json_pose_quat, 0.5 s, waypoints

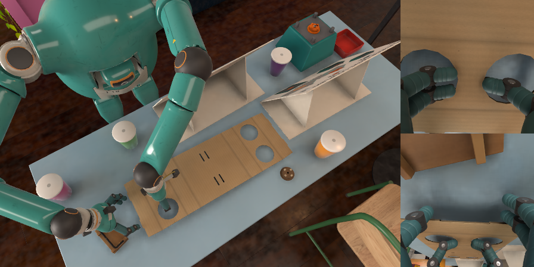R 542 -175 789, -1 48 -88, -99 -11 -5, 88, tips 0 -53 145, 12 52 148, -12 52 147. L 536 -56 786, 0 0 -100, 100 3 0, 29, tips 0 26 130, 12 -19 131, -12 -21 130. Base. Camera 786 -31 1706, -38 20 -90, 48 88 -1
{"right": {"position": [0.542, -0.175, 0.789], "rotation": [0.181, -0.728, 0.640, 0.167], "gripper": 0.088, "thumb": [0.000, -0.053, 0.145], "index": [0.012, 0.052, 0.148], "middle": [-0.012, 0.052, 0.147]}, "left": {"position": [0.536, -0.056, 0.786], "rotation": [0.000, 0.698, 0.716, 0.002], "gripper": 0.029, "thumb": [0.000, 0.026, 0.130], "index": [0.012, -0.019, 0.131], "middle": [-0.012, -0.021, 0.130]}, "base": [0.000, 0.000, 0.000]}

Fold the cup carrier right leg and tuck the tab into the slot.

{"right": {"position": [0.541, -0.174, 0.788], "rotation": [0.182, -0.727, 0.640, 0.167], "thumb": [0.000, -0.054, 0.146], "index": [0.012, 0.052, 0.147]}, "left": {"position": [0.536, -0.056, 0.790], "rotation": [-0.002, 0.698, 0.716, 0.001], "gripper": 0.014, "thumb": [0.000, 0.013, 0.123], "index": [0.012, -0.009, 0.126], "middle": [-0.012, -0.011, 0.126]}}
